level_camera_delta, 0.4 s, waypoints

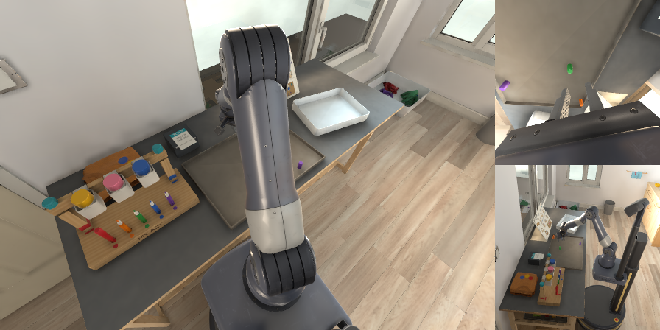R -31 612 631, 11 94 33, -94 -1 34, 32. Base. Camera 784, 0 80 60, 100 0 0

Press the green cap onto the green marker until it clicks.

R535589533500502500500 B500500500
